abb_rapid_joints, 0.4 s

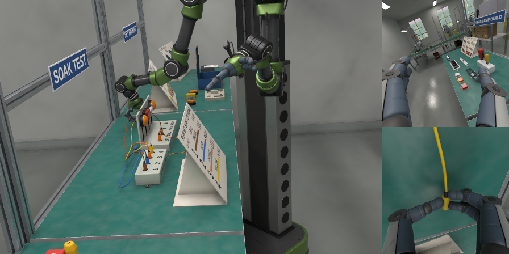R joints 66 15 66 -16 -107 -12, 222 -646 824, -2 -24 -97, 63 -76 17, 5, tips 0 -11 127, 12 12 130, -12 11 131. L joints 31 0 131 34 -68 46, 572 462 1278, 81 58 -7, 50 -75 -43, 126, tips 0 75 145, 12 -74 147, -12 -74 147. Torso joints 758. Base. Camera 1466 1337 1556, -60 -73 -32, -75 66 -9
T_ROB_R: MoveAbsJ [65.8,15.0,65.5,-16.0,-107.4,-12.4], vmax, fine, tool0;
T_ROB_R: g_MoveTo 5.0;
T_ROB_R: Set_thumb [0.0,-10.6,126.6];
T_ROB_R: Set_index [11.5,11.9,129.8];
T_ROB_R: Set_middle [-11.5,11.0,130.6];
T_ROB_L: MoveAbsJ [31.3,0.2,131.5,34.3,-68.4,45.9], vmax, fine, tool0;
T_ROB_L: g_MoveTo 126.1;
T_ROB_L: Set_thumb [0.0,75.2,145.4];
T_ROB_L: Set_index [11.5,-74.1,146.5];
T_ROB_L: Set_middle [-11.5,-74.1,146.5];
Set_torso [757.9];
Set_base [0.0,0.0,0.0];

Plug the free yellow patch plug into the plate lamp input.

T_ROB_R: MoveAbsJ [66.3,9.6,76.2,-14.4,-105.6,-12.6], vmax, fine, tool0;
T_ROB_R: g_MoveTo 0.0;
T_ROB_R: Set_thumb [0.0,-0.5,121.6];
T_ROB_R: Set_index [11.5,0.9,123.7];
T_ROB_R: Set_middle [-11.5,-1.0,123.5];
T_ROB_L: MoveAbsJ [31.3,0.2,131.4,34.3,-68.4,45.9], vmax, fine, tool0;
Set_base [0.0,-0.1,0.0];
